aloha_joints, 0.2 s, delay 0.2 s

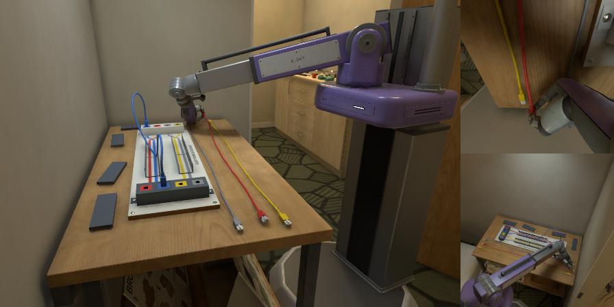R joints 41 76 190 -45 -80 -65, 409 -544 29, -76 -63 -16, 24 -4 -97, 0, tips 15 37 122, 16 60 122, 7 33 70, -8 29 65, -17 31 57. Torso joints 689. Base. Camera 853 762 349, -38 -86 -35, -91 41 0
[0.711, 1.323, 0.190, -0.794, -1.396, -1.128, 0.00, 0.015, 0.037, 0.122, 0.016, 0.060, 0.122, 0.007, 0.033, 0.070, -0.008, 0.029, 0.065, -0.017, 0.031, 0.057, 0.689, 0.000, 0.000, 0.000]

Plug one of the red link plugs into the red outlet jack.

[0.706, 1.331, 0.185, -0.777, -1.381, -1.111, 0.00, 0.016, 0.043, 0.120, 0.017, 0.055, 0.121, 0.007, 0.033, 0.070, -0.008, 0.029, 0.064, -0.016, 0.031, 0.058, 0.689, 0.000, 0.000, 0.000]
